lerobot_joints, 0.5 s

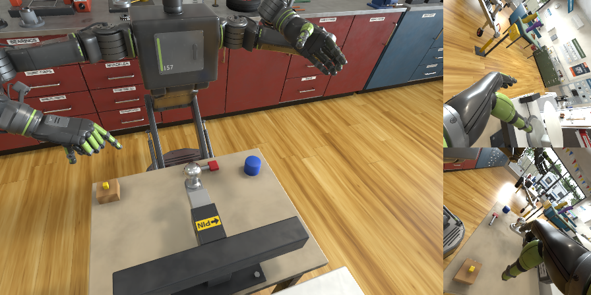R joints 91 75 -83 95 136 -75 -68, 423 -295 972, 5 22 -97, 8 97 23, 72, tips 15 -12 123, 15 106 124, 6 43 74, -10 41 66, -21 39 59. L joints 82 59 -43 138 -140 105 -14, 472 260 1191, 92 -37 -10, -32 -89 33, 96, tips 15 12 123, 21 -106 124, 4 -106 125, -13 -107 122, -28 -104 102. Torso joints 334. Base. Camera 922 -158 1427, -66 27 -70, 33 94 5
{"right_j1.pos": 91.1, "right_j2.pos": 75.4, "right_j3.pos": -82.6, "right_j4.pos": 95.4, "right_j5.pos": 136.1, "right_j6.pos": -75.5, "right_j7.pos": -68.0, "right_grip.pos": 75, "right_thumb_x.pos": 14.6, "right_thumb_y.pos": -12.2, "right_thumb_z.pos": 123.0, "right_index_x.pos": 15.2, "right_index_y.pos": 105.5, "right_index_z.pos": 123.6, "right_middle_x.pos": 6.2, "right_middle_y.pos": 43.4, "right_middle_z.pos": 74.1, "right_ring_x.pos": -10.1, "right_ring_y.pos": 40.5, "right_ring_z.pos": 66.1, "right_little_x.pos": -21.4, "right_little_y.pos": 39.1, "right_little_z.pos": 59.5, "left_j1.pos": 82.0, "left_j2.pos": 59.4, "left_j3.pos": -42.9, "left_j4.pos": 138.0, "left_j5.pos": -140.1, "left_j6.pos": 105.2, "left_j7.pos": -14.0, "left_grip.pos": 100, "left_thumb_x.pos": 15.0, "left_thumb_y.pos": 12.0, "left_thumb_z.pos": 123.1, "left_index_x.pos": 21.1, "left_index_y.pos": -105.6, "left_index_z.pos": 124.2, "left_middle_x.pos": 4.0, "left_middle_y.pos": -106.2, "left_middle_z.pos": 125.3, "left_ring_x.pos": -12.6, "left_ring_y.pos": -106.9, "left_ring_z.pos": 121.5, "left_little_x.pos": -28.1, "left_little_y.pos": -104.4, "left_little_z.pos": 102.2, "t1.pos": 333.7, "forward.pos": 0.0, "left.pos": 0.0, "turn_left.pos": 0.0}

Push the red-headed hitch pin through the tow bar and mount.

{"right_j1.pos": 92.1, "right_j2.pos": 61.7, "right_j3.pos": -83.7, "right_j4.pos": 97.7, "right_j5.pos": 133.6, "right_j6.pos": -81.1, "right_j7.pos": -70.5, "right_grip.pos": 75, "right_thumb_x.pos": 14.7, "right_thumb_y.pos": -12.2, "right_thumb_z.pos": 123.2, "right_index_x.pos": 15.1, "right_index_y.pos": 105.7, "right_index_z.pos": 123.5, "right_middle_x.pos": 6.5, "right_middle_y.pos": 44.0, "right_middle_z.pos": 74.4, "right_ring_x.pos": -10.1, "right_ring_y.pos": 40.5, "right_ring_z.pos": 66.2, "right_little_x.pos": -21.0, "right_little_y.pos": 39.2, "right_little_z.pos": 59.3, "left_j1.pos": 82.1, "left_j2.pos": 59.4, "left_j3.pos": -42.9, "left_j4.pos": 137.9, "left_j5.pos": -140.0, "left_j6.pos": 105.3, "left_j7.pos": -14.1, "left_grip.pos": 100, "left_thumb_x.pos": 15.0, "left_thumb_y.pos": 11.9, "left_thumb_z.pos": 123.1, "left_index_x.pos": 21.1, "left_index_y.pos": -105.6, "left_index_z.pos": 124.2, "left_middle_x.pos": 3.9, "left_middle_y.pos": -106.2, "left_middle_z.pos": 125.3, "left_ring_x.pos": -12.6, "left_ring_y.pos": -106.9, "left_ring_z.pos": 121.5, "left_little_x.pos": -28.2, "left_little_y.pos": -104.4, "left_little_z.pos": 102.2, "t1.pos": 332.3, "forward.pos": 0.1, "left.pos": 0.0, "turn_left.pos": 0.0}
